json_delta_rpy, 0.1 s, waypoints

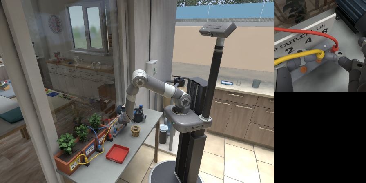R 496 -346 89, 15 -70 -70, -98 -21 0, 10, tips 0 -18 157, 30 95 175, 0 16 160, -30 95 176. Base. Camera 695 963 1018, -25 -88 -41, -96 28 -1

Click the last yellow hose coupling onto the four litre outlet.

{"arm": {"position": {"x": 0.2, "y": 2.5, "z": -4.7}, "rotation": {"roll": -0.4, "pitch": 0.3, "yaw": 0.1}, "grip": 0.00, "thumb": {"thumb_x": 0.0, "thumb_y": 23.7, "thumb_z": -16.1}, "index": {"index_x": 0.0, "index_y": 0.1, "index_z": -0.1}, "middle": {"middle_x": 0.0, "middle_y": -37.4, "middle_z": -29.4}, "ring": {"ring_x": 0.0, "ring_y": 0.0, "ring_z": 0.2}}, "base": {"forward": -0.2, "left": 0.0, "turn_left": 0.0}}
